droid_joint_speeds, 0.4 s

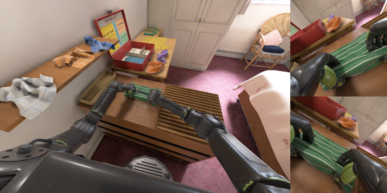R joints 55 2 -77 66 16 -63 82, 576 82 708, 8 19 -98, 99 -10 7, 28, tips 15 24 124, 21 66 125, 4 66 126, -12 62 122, -28 63 109. L joints 29 23 -18 78 34 -59 8, 596 223 709, 4 -19 -98, -99 10 -6, 38, tips 15 -20 124, 21 -71 125, 4 -74 126, -12 -77 122, -28 -70 109. Torso joints 350. Base. Head 12 50. Camera 98 17 1314, 63 13 -77, 21 -98 0

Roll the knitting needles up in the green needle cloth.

[0.00, 0.00, 0.00, 0.00, 0.00, 0.00, 0.00, 0.72, 0.000, 0.000, 0.000, 0.000, 0.000, 0.000, 0.000, 0.000, 0.000, 0.000, 0.000, 0.000, 0.000, 0.000, 0.000, 0.00, 0.00, 0.00, 0.00, 0.00, 0.00, 0.00, 0.76, 0.000, 0.000, 0.000, 0.000, 0.000, 0.000, 0.000, 0.000, 0.000, 0.000, 0.003, 0.000, 0.000, 0.000, 0.000, 0.000, 0.000, 0.000, 0.000, 0.00, 0.00]
